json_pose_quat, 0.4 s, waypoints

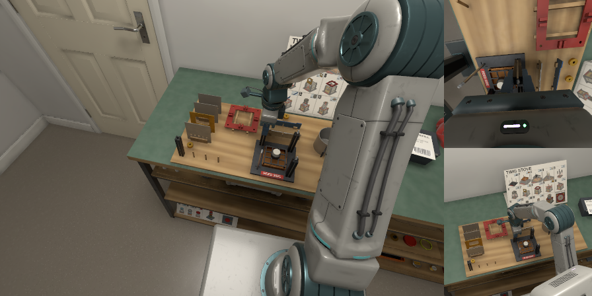R 520 111 117, 0 0 -100, 100 -5 0, 18. Camera -5 164 709, 57 11 -81, 19 -98 0
{"arm": {"position": [0.520, 0.111, 0.117], "rotation": [0.001, -0.723, -0.690, 0.000], "gripper": 0.018}}

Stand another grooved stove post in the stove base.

{"arm": {"position": [0.520, 0.111, 0.105], "rotation": [0.001, -0.723, -0.691, -0.001], "gripper": 0.012}}
